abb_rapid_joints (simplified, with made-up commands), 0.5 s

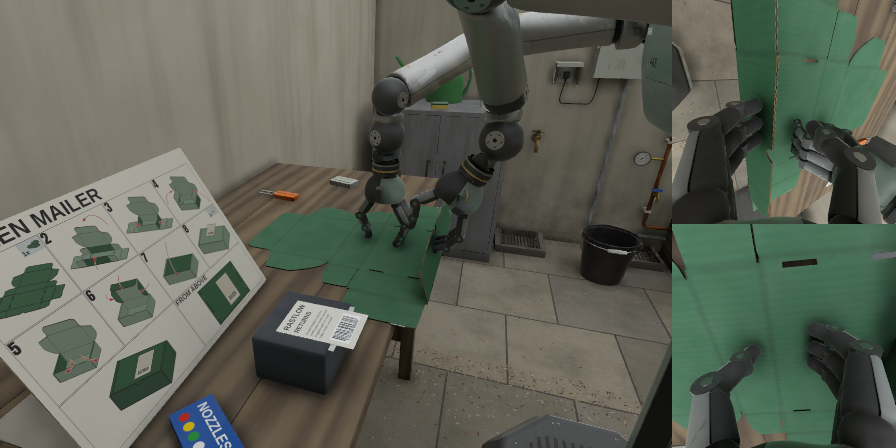R joints 84 4 -109 63 -70 3 -29, 579 -25 21, -1 0 -100, -100 2 1, 55, tips 0 -37 145, 23 36 147, 0 36 147, -23 35 147. L joints 101 6 -127 119 -63 -35 20, 472 44 74, 49 -1 -87, 87 -1 49, 50, tips 0 35 145, 23 -33 147, 0 -33 147, -23 -33 147. Torso joints 823. Base. Camera 384 833 460, 31 -85 -43, -94 -34 -1
T_ROB_R: MoveAbsJ [83.5,4.3,-109.4,63.1,-69.5,3.3,-28.6], v10, fine, tool0;
T_ROB_R: g_MoveTo 54.8;
T_ROB_R: Set_thumb [0.0,-37.0,145.2];
T_ROB_R: Set_index [23.0,35.6,146.8];
T_ROB_R: Set_middle [0.0,35.5,146.8];
T_ROB_R: Set_ring [-23.0,35.2,146.7];
T_ROB_L: MoveAbsJ [100.6,6.1,-127.3,118.8,-62.7,-35.1,20.0], v10, fine, tool0;
T_ROB_L: g_MoveTo 50.3;
T_ROB_L: Set_thumb [0.0,34.9,145.1];
T_ROB_L: Set_index [23.0,-33.1,146.6];
T_ROB_L: Set_middle [0.0,-33.2,146.8];
T_ROB_L: Set_ring [-23.0,-33.3,146.6];
Set_torso [823.3];
Set_base [0.0,0.0,0.0];

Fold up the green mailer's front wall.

T_ROB_R: MoveAbsJ [82.5,4.3,-109.9,62.7,-68.0,2.6,-29.1], v20, fine, tool0;
T_ROB_R: g_MoveTo 55.0;
T_ROB_R: Set_thumb [0.0,-38.0,145.8];
T_ROB_R: Set_index [23.0,34.3,148.0];
T_ROB_R: Set_middle [0.0,34.9,146.6];
T_ROB_R: Set_ring [-23.0,35.0,146.7];
T_ROB_L: MoveAbsJ [99.6,7.3,-128.5,114.0,-58.6,-34.7,13.5], v60, fine, tool0;
T_ROB_L: g_MoveTo 35.5;
T_ROB_L: Set_thumb [0.0,34.6,145.1];
T_ROB_L: Set_index [23.0,-29.6,146.4];
T_ROB_L: Set_middle [0.0,-29.5,146.7];
T_ROB_L: Set_ring [-23.0,-29.3,146.4];
Set_torso [821.9];
Set_base [0.1,0.0,0.0];
